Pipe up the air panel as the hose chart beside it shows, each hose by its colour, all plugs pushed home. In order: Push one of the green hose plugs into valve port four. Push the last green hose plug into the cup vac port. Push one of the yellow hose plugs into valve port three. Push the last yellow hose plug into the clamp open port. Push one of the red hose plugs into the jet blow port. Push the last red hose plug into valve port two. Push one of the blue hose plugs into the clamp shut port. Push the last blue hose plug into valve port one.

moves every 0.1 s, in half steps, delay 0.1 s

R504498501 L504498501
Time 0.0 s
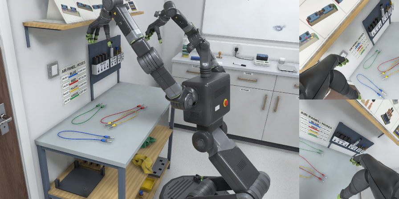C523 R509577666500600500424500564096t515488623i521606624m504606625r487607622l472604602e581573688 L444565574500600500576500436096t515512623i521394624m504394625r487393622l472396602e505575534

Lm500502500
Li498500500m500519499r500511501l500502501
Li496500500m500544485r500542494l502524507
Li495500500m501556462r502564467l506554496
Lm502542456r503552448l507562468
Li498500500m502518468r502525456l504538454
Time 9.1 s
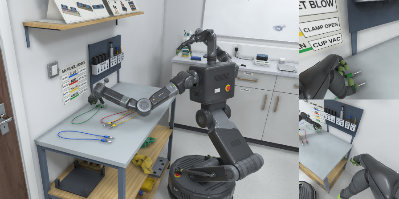C523 R578628799494592462401500515096t515488623i521606624m504606625r487607622l472604602e663631795 L417692670526585546587500451015t517474606i517432608m506456575r490460566l478461560e498670616

L475530483
L488530491
L498526500
L508516510
L514506518
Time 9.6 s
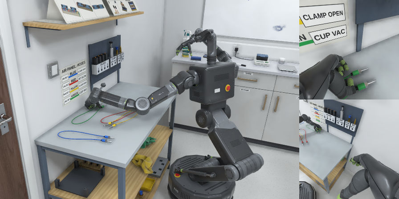C523 R578628799494592462401500515096t515488623i521606624m504606625r487607622l472604602e663631795 L414698668526585546587500451015t517474606i517432608m506456575r490460566l478461560e497670618

L517500523
L517498523e505506495
L511498515e503502495
L507498506
hold
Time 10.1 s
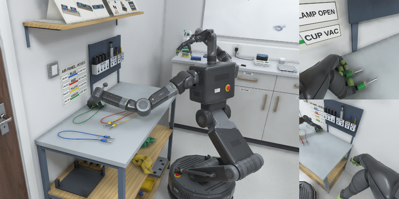C523 R578628799494592462401500515096t515488623i521606624m504606625r487607622l472604602e663631795 L416699672526585546587500451015t517474606i517432608m506456575r490460566l478461560e498672617

Lt501499500
hold
Lt501495500i501505500
Lt500495500
Li501505500
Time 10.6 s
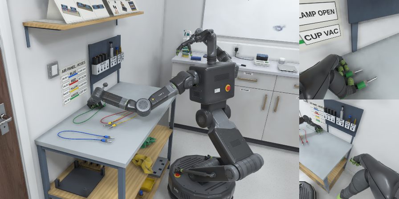C523 R578628799494592462401500515096t515488623i521606624m504606625r487607622l472604602e663631795 L416699672526585546587500451010t518471606i518436608m506456575r490460566l478461560e498672617

Li500505500
Li500505500
Lt499498500i500505500
Lt500497500i501505500
Lt500496500i501505500
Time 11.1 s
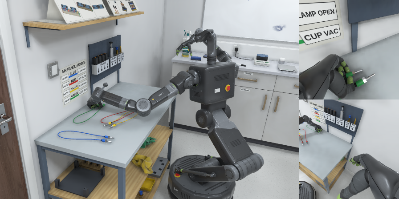C523 R578628799494592462401500515096t515488623i521606624m504606625r487607622l472604602e663631795 L416699672526585546587500451004t518468607i518442608m506456575r490460566l478461560e498672617

Lt500498499i500503499m500500499
Lt500494497i501507496m500500497r500500497l501500498
Lt501490495i502510494
Lt501489495i502510494m500500497r500500497l501500497
Lm500500497r500500497l501500497
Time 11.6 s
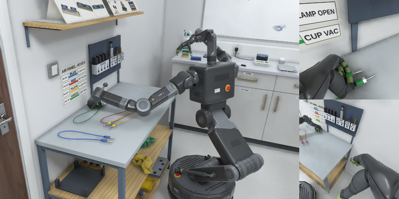C523 R578628799494592462401500515096t515488623i521606624m504606625r487607622l472604602e663631795 L416699672526585546587500451002t518467606i519444608m506456572r490460563l479461558e498672617

Lm500500497r500500497
Lm500500497r500500497l501500498
L502492500m500500497r500500497l500500498
L502486500
L502474500m500500497r500499497l500500498
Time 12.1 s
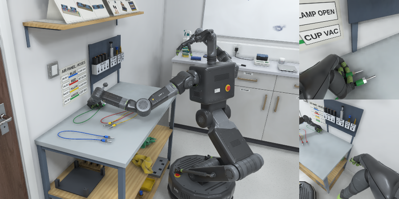C523 R578628799494592462401500515096t515488623i521606624m504606625r487607622l472604602e663631795 L416698672526585546587500451002t518466606i518444608m506456567r490460559l479461554e498672617

L502464499
L502452499m500500497l500499498
L502442499
L502426500m500499498r500499499l500499499
L502410499
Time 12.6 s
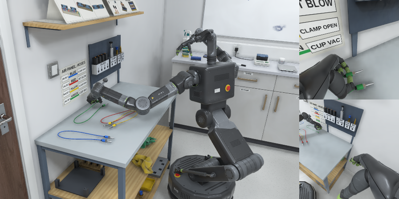C523 R578628799494592462401500515096t515488623i521606624m504606625r487607622l472604602e663631795 L416687672526585546587500451002t518466606i518444608m506456563r490459557l478460552e496667616

L502422499
L502454499r499499499l500499499
hold
hold
hold
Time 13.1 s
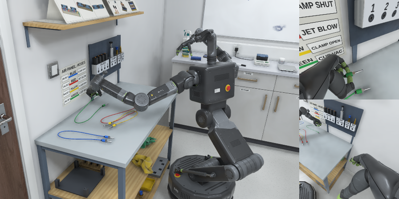C523 R578628799494592462401500515096t515488623i521606624m504606625r487607622l472604602e663631795 L416678672526585546587500451002t518466606i518444608m506455563r490458556l478459551e494662616

hold
L504496499
hold
L504494499
L511478497500492500500
L520458495499480498500
L533432492497466495500
L544410491496456493500
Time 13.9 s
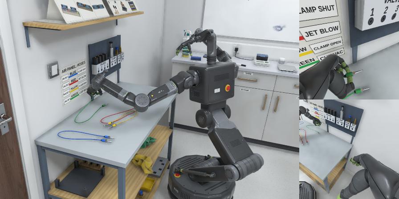C523 R578628799494592462401500515096t515488623i521606624m504606625r487607622l472604602e663631795 L418673672523585548591499458002t518466606i518444608m506455563r490458556l478459551e496663613

L552398491496450491500
L553398495498448491500
L556400500498448491500
L561402503499448489500
L565406511499450489500
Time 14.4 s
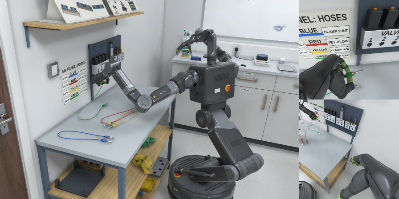C523 R578628799494592462401500515096t515488623i521606624m504606625r487607622l472604602e663631795 L429651671508585553600492498002t518466606i518444608m506455563r490458556l478459551e497659609

L570412518499450489500
L572420527501452490500
L574430535501452490500
L572446543502454490500
L571458553502454492500
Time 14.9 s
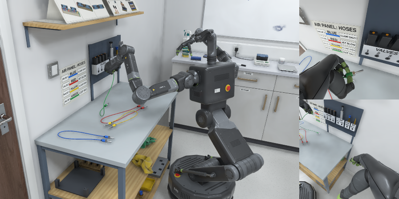C523 R578628799494592462401500515096t515488623i521606624m504606625r487607622l472604602e663631795 L444633677493584553591484537002t518466606i518444608m506455563r490458556l478459551e493640609

L565476562502456492500
L560488573504456491500
L549504583506454491500e502368548
L537518590506452491500
L518532598506448491500
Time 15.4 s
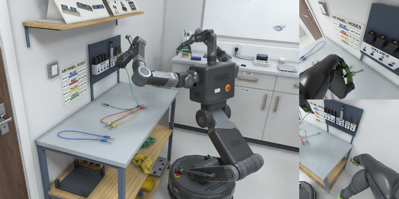C523 R578628799494592462401500515096t515488623i521606624m504606625r487607622l472604602e663631795 L457630694478584550570478568002t518466606i518444608m506455563r490458556l478459551e493610617

L499542601508446492500
L472546600510446494500
L449546592509450496500
L435536576507462498500
L432524555507478498500
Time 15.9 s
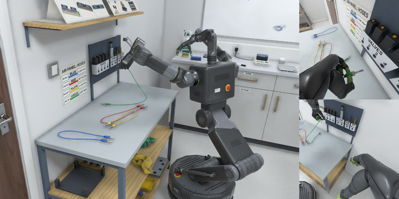C523 R578628800494592462401500515096t515488623i521606624m504606625r487607622l472604602e663631795 L451640716463583542535471589002t518466606i518444608m506455563r490458556l478459551e493594646

L444510533
L459502516
L478496505501500502500
hold
hold
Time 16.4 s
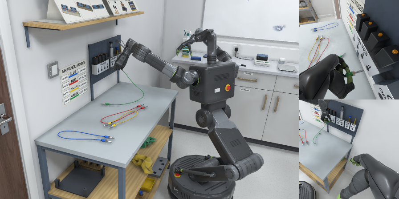C523 R578628799494592462401500515096t515488623i521606624m504606625r487607622l472604602e663631795 L440643723460582541529469590002t518466606i518444608m506455563r490458556l478459551e492594653

hold
L500498498
hold
hold
L500498498
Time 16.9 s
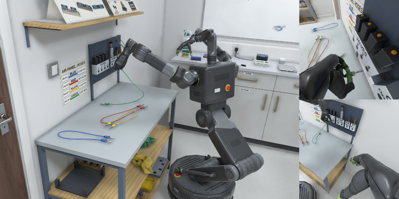C523 R579628800494592462401500515096t515488623i521606624m504606625r487607622l472604602e663631795 L440643723460582541529469590002t518466606i518444608m506455563r490458556l478459551e492595653

hold
hold
L498496500499500498500
L494496500499500496500
L487494503499498496500
L482496506
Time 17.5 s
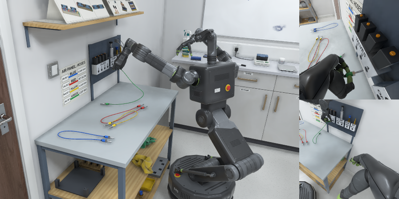C523 R579628800494592462401500515096t515488623i521606624m504606625r487607622l472604602e663631795 L438643723462583540528469591002t518466606i518444608m506455563r490458556l478459551e492595654

L480496507
L482498506
hold
L498496501
hold
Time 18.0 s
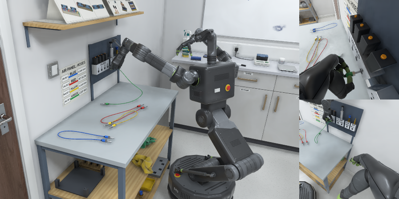C523 R578628800494592462401500515096t515488623i521606624m504606625r487607622l472604602e663631795 L435643724462583540528469591002t517466607i518444608m506455563r490458556l478459551e492595657

hold
hold
hold
hold
L493496502
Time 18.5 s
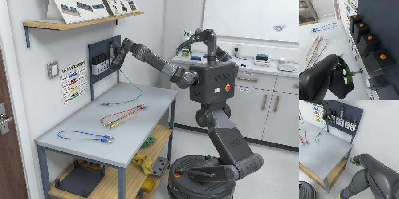C523 R578628800494592462401500515096t515488623i521606624m504606625r487607622l472604602e663631795 L435643724462583540528469591002t517466607i518444608m506455563r490458556l478459551e492595657

L484496506t502485492i503514492r500499500
L475498508t503483490i504516490
L470498511i504517489
L470498511t503483490
L468498510
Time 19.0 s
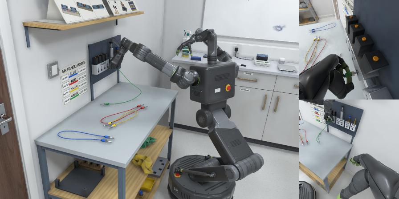C523 R579628799494592462401500515096t515488623i521606624m504606625r487607622l472604602e663631795 L431643726462583540528469591002t516466606i518443608m506455563r490457556l478459551e492596661

L476498506
hold
hold
hold
hold
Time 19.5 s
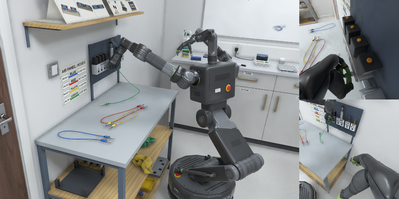C523 R579628800494592462401500515096t515488623i521606624m504606625r487607622l472604602e663631795 L429643727462583540528469591001t515465606i518443608m506455563r490457556l478459551e492597663

hold
hold
hold
L487498503500502500500
hold
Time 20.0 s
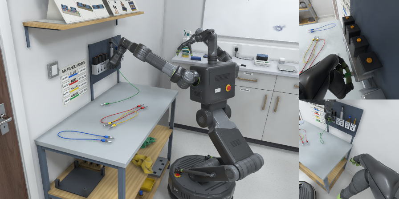C523 R579628800494592462401500515096t515488623i521606624m504606625r487607622l472604602e663631795 L429643727462583540528469591001t515465606i518443608m506455563r490457556l478459551e492597663

L492498500
L496498499t504486493i503515491
L500498498t502494497i502507496
L503498497t500501500i500500501
L503498497i499499500
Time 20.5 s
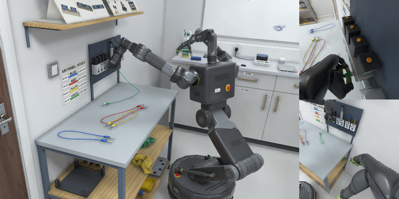C523 R578628800494592462401500515096t515488623i521606624m504606625r487607622l472604602e663631795 L429643727462583540528469591002t515466606i519442609m506455563r490457556l478459551e492596662

Lt499502501i499498500
L503498497t500503500i500498499
L505496497t500505500i500495499m500500501
L515486489t501508500i499491499m500501505r500501502l500501501
L528474480t502506501i499493500m500500506r500502506l501502505
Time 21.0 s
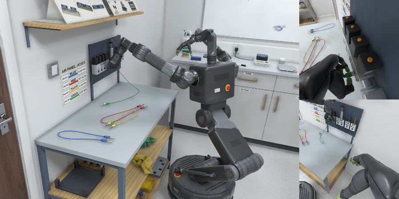C523 R578628800494592462401500515096t515488623i521606624m504606625r487607622l472604602e663631795 L430643726462583540528469591011t515472606i518436608m506456564r490457556l478459551e492596661

L544462472t502501500m500500506r500501505l500501504e504488462
L556454467m500500506r500503505l501501506
L567456472500502500500m500501505r500502504
L573464482498506500500l501501504
L575476490496522501500m500500502r500500502l500500502
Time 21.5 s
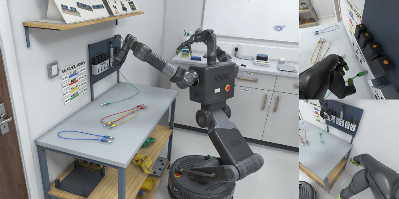C523 R579628799494592462401500515096t515488623i521606624m504606625r487607622l472604602e663631795 L443634720462583541530469590014t517473606i517432608m506457573r490461564l479461558e494592651

L569482497493540502500r500499501
L562484499491554504500r500499501
L558488500491562504500i500501499r500499501
L557488502492566506500
L559490503492568508500
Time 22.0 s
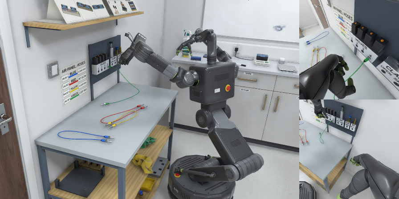C523 R579628800494592462401500515096t515488623i521606624m504606625r487607622l472604602e663631795 L458631721478585548566476572013t517473606i517433608m506456574r490460566l478461559e495592639

L559490505494568509500e492528450
L559492505494568509500e491532456
L558492507496566509500
L558492507496566509500
L560492509498566510500
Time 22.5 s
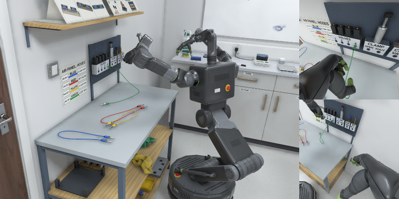C523 R578628800494592462401500515096t515488623i521606624m504606625r487607622l472604602e663631795 L473629723499587550595485527013t517473606i517433607m506456574r490460566l478461559e494599628

L558492509499566510500
L559492511501566511500
L559492511501568511500
L559494511503568511500
L557494511503566511500
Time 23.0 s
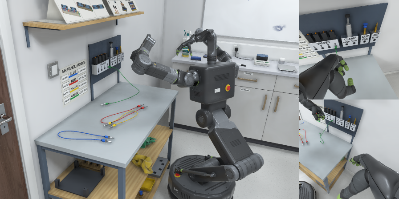C523 R579628800494592462401500515096t515488623i521606624m504606625r487607622l472604602e663631795 L487628726518588545596494473013t517473606i517433607m506456574r490460566l478461559e493606622

L551494509506558510500
L542494507504548507500
L528498505503530503500
L512498501502514500500
L504498499
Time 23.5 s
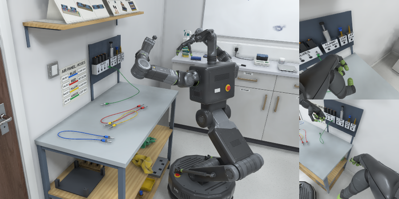C523 R578628800494592462401500515096t515488623i521606624m504606625r487607622l472604602e663631795 L495628728527588539582500443013t517473606i517433607m506456574r490460566l478461559e492610619

hold
hold
B500501502
B499503510
B498506522
B496510536
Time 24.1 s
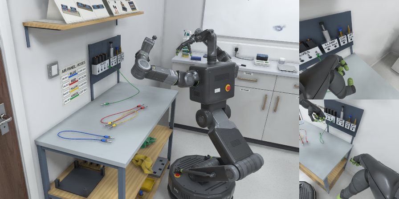C523 R576628799495592461401500513096t515488623i521606624m504606625r487607622l472604602e659631795 L494628725527588540583500444013t517473606i517433607m506456574r490460566l478461559e493611615

B494513549
B493516560
B492519568
B492521575
B491521578
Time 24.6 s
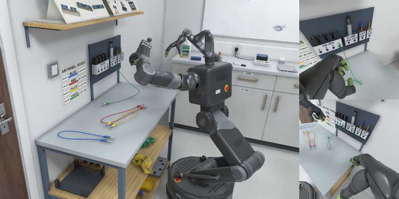C523 R547628780503592461400500493096t515488623i521606624m504606625r487607622l472604602e626631793 L481628692518588545592500462013t517473606i517433607m506456574r490460566l478461559e503611581

B491521579
B491521578
B491520574
B492518566
B494515557
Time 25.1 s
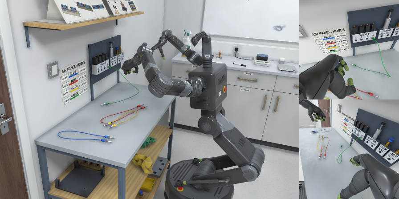C523 R514628746513592464406500466096t515488623i521606624m504606625r487607622l472604602e588631781 L475628643506587548599500488013t517473606i517433607m506456574r490460566l478461559e525611544

B495513548
B496509535
B498506522
B499503510
B501503509
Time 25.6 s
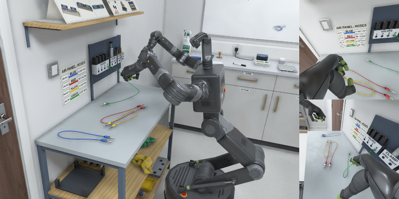C523 R502628727518592466411500454096t515488623i521606624m504606625r487607622l472604602e573631773 L477628620499587548600500502013t517473606i517433607m506456574r490460566l478461559e538611530

B502505520
B503509535
B503514548
B504518559
B505519567
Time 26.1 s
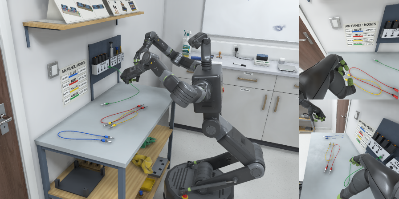C523 R491628712522592467417500444096t515488623i521606624m504606625r487607622l472604602e553631763 L478628602494588548599500513013t517473606i517433607m506456574r490460566l478461559e551611517

B506521574
B506522577
B505523580
B505522578
B505521575
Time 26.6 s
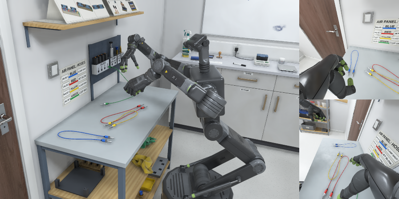C523 R471628667530592475435500424096t515488623i521606624m504606625r487607622l472604602e517631733 L488628558481588544592500539013t517473606i517433607m506456574r490460566l478461559e582611496

B505520568
B504518561
B504514549
B503510537
B502506524
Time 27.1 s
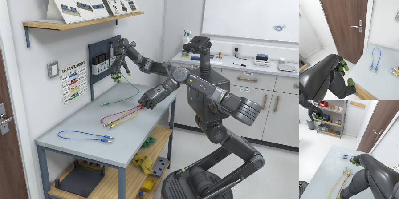C523 R466628628534592482453500412096t515488623i521606624m504606625r487607622l472604602e497631705 L506628525472587540581500558013t517473606i517433607m506456574r490460566l478461559e608611486

hold
hold
hold
hold
hold
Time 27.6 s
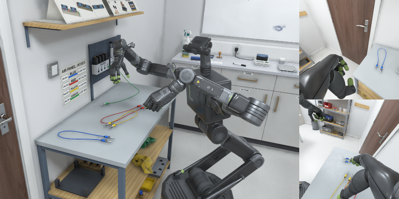C523 R465628624535592483456500410096t515488623i521606624m504606625r487607622l472604602e496631703 L508628523471588538580500560013t517473606i517433607m506456574r490460566l478461559e611611486

R502498500 L502498500
Ri499500500m500493500r500499500
Ri497500500m500467494r500480501l501492504
Ri495500500m501444473r501448487l503463506
Ri495500500m502449457r502437457l507439486
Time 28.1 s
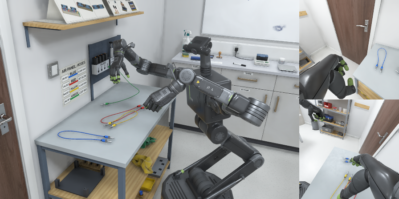C523 R465628624535592483456500410092t515488623i519606624m504585623r488595623l472600605e496631703 L508628522471588538580500561013t517473606i517433607m506456574r490460566l478461559e611611486

Rm502471460r502457447l506445457
Rm501491477r502485460l504473453
Rm501497491r501498486l501496471
Rm500500495r500500498l500501493
Rr500500497l501500497
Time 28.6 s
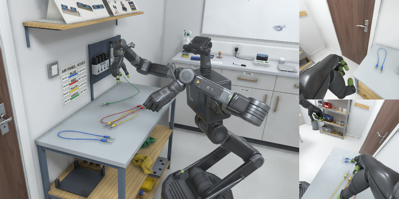C523 R465628624535592483456500410071t515488623i515605624m506543577r490539569l479539562e496631703 L508628522471588538580500560013t517473606i517433607m506456574r490460566l478461559e611611486

hold
Rm500500499r500500498
Rr500500499
R502496499499502498500t500504501i500491502
R506492493496506493500t500509502i500485502
R508486485489514485500t500511501i500484497
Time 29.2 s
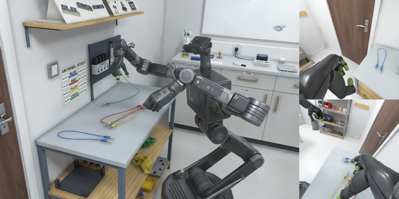C523 R466628623535592482455500411067t515490624i515600625m506544574r490540566l479539559e496631703 L508628523471588538580500560013t517473606i517433607m506456574r490460566l478461559e611611486

R512478476482524475500t500512500i500488493
R512468468473532462500t500510496i500490485
R516456461466540448500t500510491i501489486
R513448458463544437500t500512483i501490490
R510440461460544430500t500510486i501490496
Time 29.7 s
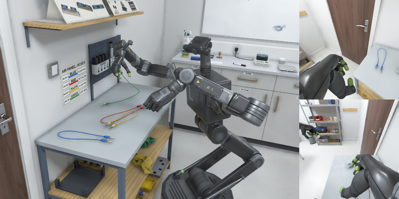C523 R469620615553573456435501424037t516508619i516578610m506544574r490540566l479539559e496635704 L508628522471588538580500560013t517473606i517433607m506456574r490460566l478461559e611611486

R505440466460542424500t501511490i501494499
R498438475459540419500t501510497i501495500
R490438481460538415500t500505499i500498499
R482438491459536411500t500503499i501493498m500500498r500501498l500501499e512516519
R474440497457532409500t500499500i500498500m500500499r500501500l500501500e513514522
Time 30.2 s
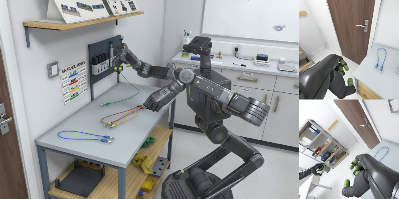C523 R469604607561515422422529444019t516523607i517569607m506544574r490540566l479539559e498640708 L508628522471588538580500560013t517473606i517433607m506456574r490460566l478461559e611611486

R466446506456528406500t501502500m500500501
R458452512455526404500i500499500m500500501l500500501
R449458520455522402500t501508498i501493498m500500498r500500498l500500498
R446466527454520399500t500502500i500501500m500500501r500499500l500499500
R439476536452518399500t500501500m500500501
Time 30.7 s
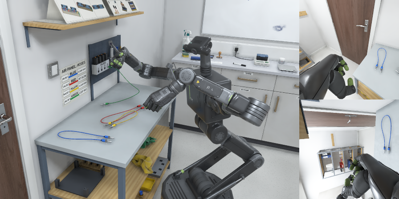C523 R458590608527449418448563443011t517527606i518563606m506543573r490540565l479540559e501643713 L508628522471588538580500560013t517473606i517433607m506456574r490460566l478461559e611611486

R436488541449516400500r500500501
R432500547447514400500
R429512550443514399500
R431522552441512400500
R434532555438512404500
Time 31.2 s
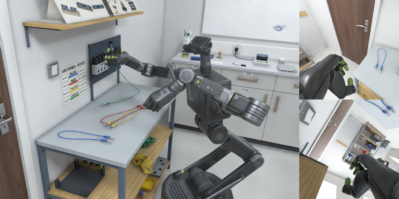C523 R439588619461425447494559420014t517527606i517568607m506543574r490540566l479539559e505640720 L508628523471588538580500560013t517473606i517433607m506456574r490460566l478461559e611611486

R438546558436512403500
R441556559434512405500
R446566558433512408500
R452574558430514412500
R458582557427516413500
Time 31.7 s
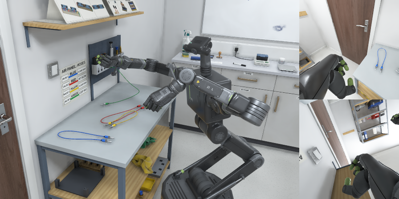C523 R422602633409461485514506401014t517527606i517568607m506543574r490540566l479539559e510633725 L508628523471588538580500560013t517473606i517433607m506456574r490460566l478461559e611610486

R467586558424518417500
R476590554423520420500
R485592552422524424500
R491596551422528426500
R496598548421532430500
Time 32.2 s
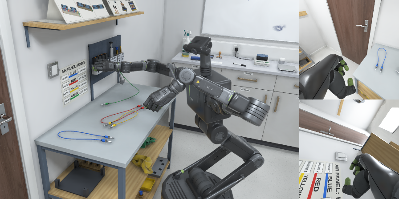C523 R414627647404527505481447418014t517527606i517568607m506543574r490540566l479539559e512637727 L508628523471588538580500560013t517473606i517433607m506456574r490460566l478461559e611610486

R503598546422536435500
R509598546421542438500
R515594545424546443500
R519592546425550446500
R523592545426554450500e507520504
